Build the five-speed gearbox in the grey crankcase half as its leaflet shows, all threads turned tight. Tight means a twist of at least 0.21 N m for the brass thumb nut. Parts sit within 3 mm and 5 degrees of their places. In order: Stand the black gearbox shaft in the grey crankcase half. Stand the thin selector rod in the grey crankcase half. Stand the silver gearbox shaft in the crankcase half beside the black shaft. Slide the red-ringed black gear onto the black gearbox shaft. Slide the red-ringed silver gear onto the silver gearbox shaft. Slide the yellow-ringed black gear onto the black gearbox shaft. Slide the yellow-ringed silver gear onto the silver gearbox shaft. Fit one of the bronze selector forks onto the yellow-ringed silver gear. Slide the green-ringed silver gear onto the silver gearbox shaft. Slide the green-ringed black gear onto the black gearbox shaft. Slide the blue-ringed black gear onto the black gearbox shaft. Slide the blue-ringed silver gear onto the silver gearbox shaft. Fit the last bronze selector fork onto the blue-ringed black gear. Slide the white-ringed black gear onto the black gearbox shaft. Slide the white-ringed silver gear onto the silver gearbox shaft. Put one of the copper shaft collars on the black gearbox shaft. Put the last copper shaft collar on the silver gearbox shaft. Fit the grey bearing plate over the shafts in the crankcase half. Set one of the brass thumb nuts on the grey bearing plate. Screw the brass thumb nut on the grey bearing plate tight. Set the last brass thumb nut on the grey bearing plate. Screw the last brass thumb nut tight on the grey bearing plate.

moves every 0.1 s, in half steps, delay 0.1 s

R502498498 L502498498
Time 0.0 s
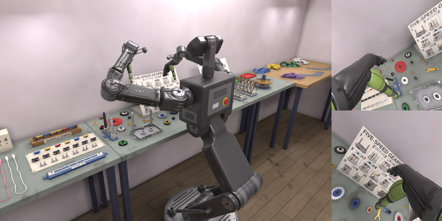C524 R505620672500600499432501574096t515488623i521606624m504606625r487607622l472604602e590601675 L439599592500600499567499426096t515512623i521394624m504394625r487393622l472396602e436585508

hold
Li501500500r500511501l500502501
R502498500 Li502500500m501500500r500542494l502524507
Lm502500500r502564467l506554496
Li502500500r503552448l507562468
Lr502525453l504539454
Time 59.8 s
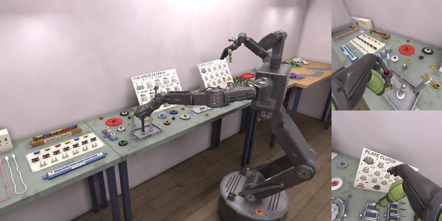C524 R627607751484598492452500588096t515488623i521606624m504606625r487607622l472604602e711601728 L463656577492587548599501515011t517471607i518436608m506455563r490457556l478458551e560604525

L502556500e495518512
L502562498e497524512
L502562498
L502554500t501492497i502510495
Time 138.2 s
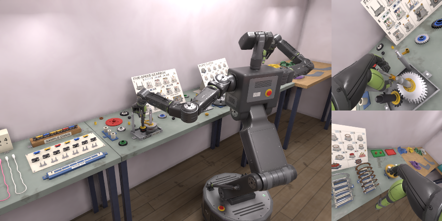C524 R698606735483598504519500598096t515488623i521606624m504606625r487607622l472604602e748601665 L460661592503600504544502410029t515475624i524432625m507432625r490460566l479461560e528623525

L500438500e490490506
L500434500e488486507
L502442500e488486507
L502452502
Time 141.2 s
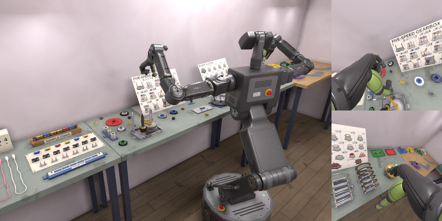C524 R698606735483598504519500598096t515488623i521606624m504606625r487607622l472604602e748601664 L475601621511598516578501438026t516481607i516425609m506456574r490460566l479460559e511606544

L558466590506478496500i500501499
L560474589506478496500
L562480589508478496500
L566486589508478496500
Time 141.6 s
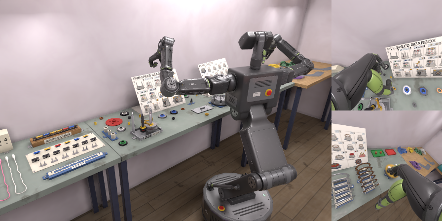C524 R698607735483598504519500598096t515488623i521606624m504606625r487607622l472604602e748601664 L487595640510597522588501452025t517480607i516425607m506456574r490460566l479460560e504601559

L568492587506478496500
L568498587506478496500e492472588
L570502585508480496500e498474588
L572506583508480498500e504474592
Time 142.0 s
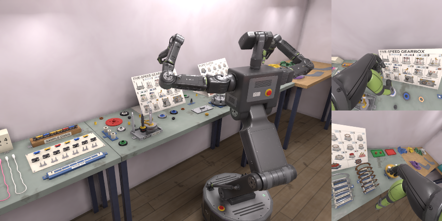C524 R698607735483598504519500598096t515488623i521606624m504606625r487607622l472604602e748601664 L502594660509596528594501467025t517480607i516426607m506456574r490460566l479460560e501596579

L572514583506480498500e510470588
L572518581508480498500e518460581
L571522577508478498500e523452575
L573526577508478498500e531446575
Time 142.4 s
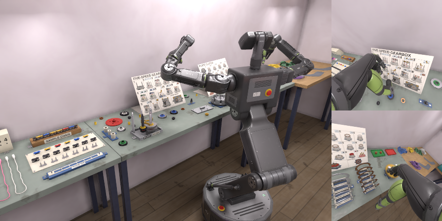C524 R698607736483598503519500598096t515488623i521606624m504606625r487607622l472604602e748601664 L517598678506594534598501482025t517480607i516426607m506456574r490460566l479460560e503590597

L571530575508480498500e537448574
L571536573508480498500e545448574
L569542571508480498500e553448574
L567548571508478500500e562456579
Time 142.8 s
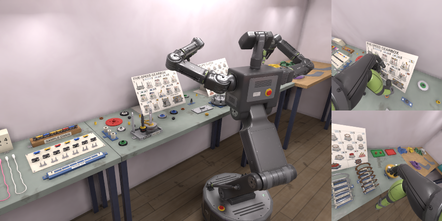C524 R698607736483598503519500598096t515488623i521606624m504606625r487607622l472604602e748601664 L533605695501592539600500497025t517480607i516426607m506456574r490460566l479460560e511578614

L565552569508478500500e566478585
L561558567508478500500e566504589
L557566564508478500500
L551570562508482500500
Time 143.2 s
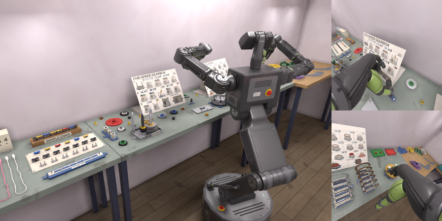C524 R698607736483598503519500598096t515488623i521606624m504606625r487607622l472604602e748601664 L547617710494590543599500514025t517480607i516426607m506456574r490460566l479460560e525573632

L543576560506488500500
L535582559504494500500
L524586555e550550552
L512592554e542560542
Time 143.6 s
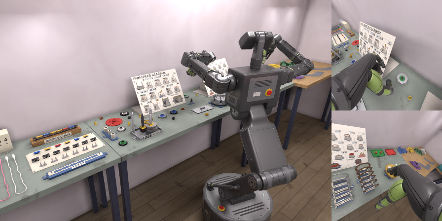C524 R698607736483598503519500598096t515488623i521606624m504606625r487607622l472604602e748601664 L556635724490588546598500522025t517480607i516426607m506456574r490460566l479460560e537582647

L498594548
L482596543
L466592540
L453590534
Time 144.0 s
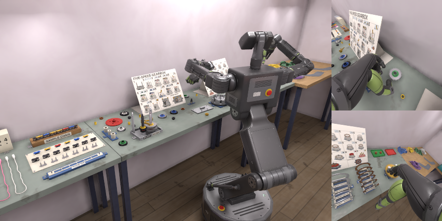C524 R698607736483598504519500598096t515488623i521606624m504606625r487607622l472604602e748601664 L555656735490588546598500522025t517480607i516426607m506456574r490460566l479460560e545596654

L443584529
L439572525e512544505
L449550516
L472520505
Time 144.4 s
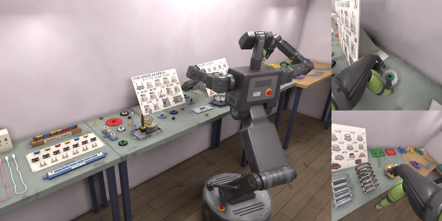C524 R698607736483598504519500598096t515488623i521606624m504606625r487607622l472604602e748601664 L544673742490588546598499522025t517480607i516426607m506456574r490460566l479460560e547608656

hold
L498494496500500502500
L498496496
hold
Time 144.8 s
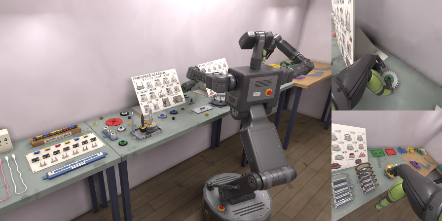C524 R698607735483598503519500598096t515488623i521606624m504606625r487607622l472604602e749601664 L542675742490588546598500522025t517480607i516426607m506456574r490460566l479460560e548609656

hold
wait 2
L498498494
L498498492
hold
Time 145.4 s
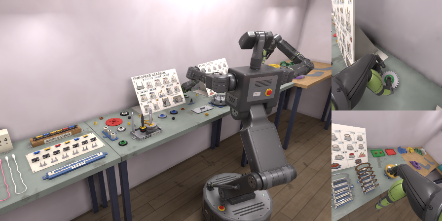C524 R698607736483598503519500598096t515488623i521606624m504606625r487607622l472604602e749601664 L542675742490588546598500522025t517480607i516426607m506456574r490460566l479460560e547609656

hold
hold
L502508502
L506522504
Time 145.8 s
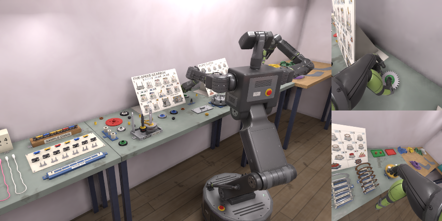C524 R698607736483598503519500598096t515488623i521606624m504606625r487607622l472604602e749601664 L542675741490588546598500522025t517480607i516426607m506456574r490460566l479460560e547609656

L506532502
L502534500
L500530498
L500524496
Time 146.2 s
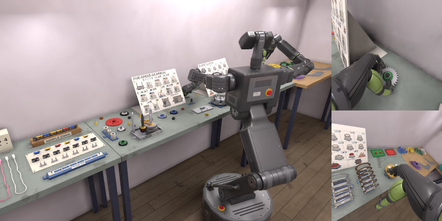C524 R698607736483598503519500598096t515488623i521606624m504606625r487607622l472604602e749601664 L543682742490588546598500522025t517480607i516426607m506456574r490460566l479460560e550614657

L500512498
hold
hold
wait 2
Lt500496500i500505500
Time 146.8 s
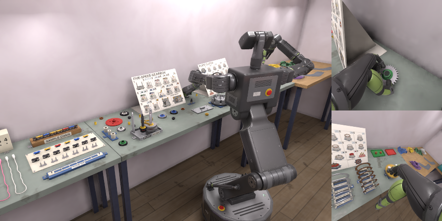C524 R698607736483598503519500598096t515488623i521606624m504606625r487607622l472604602e749601664 L543685742490588546598500522025t517480607i516426607m506456574r490460566l479460560e551616657

L500500498
L500502498
L500504498i500502500
L498506498t500501500
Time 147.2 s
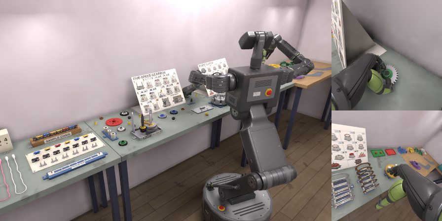C524 R698607736483598503519500598096t515488623i521606624m504606625r487607622l472604602e749601664 L543685743490588546598500522019t517477607i517430607m506456574r490460566l479460560e552617657

L498508498t500497499i501505499m500500498r500500498l500500499
L498506496t500500499i500502499m500500499r499500500l500501500
Lt500494499i501506498m500500498r500500498l500500498
Lm500500497r500500497l501500497
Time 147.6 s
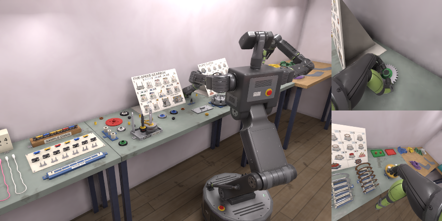C524 R698607735483598504519500598096t515488623i521606624m504606625r487607622l472604602e749601664 L543686743490588546598500522017t517476606i517433607m506456573r490460565l478461559e552618657

Lt500493499i501506498
Lt500492498i501508497m500500497r500500497l501499498
Lt500492498i501508497m500500497r500500497l501499498
Lt500490497i502511496m500500497l500500498
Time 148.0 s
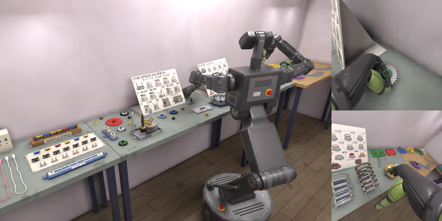C524 R698607736483598503519500598096t515488623i521606624m504606625r487607622l472604602e748601664 L543686743490588546598500522011t518472605i518435606m506456570r490460562l479460556e552618657

Lm500500497r500500497l500500498
Lt500490496i502512495m500500497l500500498
Lt500489496m500500497r500499497l500499498
L500498496
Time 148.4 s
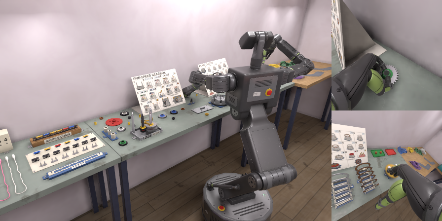C524 R698607735483598503519500598096t515488623i521606624m504606625r487607622l472604602e748601664 L543686743490588546598500522010t518471606i518436607m506456566r490460559l479460553e552618657

L500490496m500499498l500499498
L500480498t500491496i502510496m500499498r500499499
L500470498t500492496i502509496l500499499
L500466496t501491496i502510495r499499499
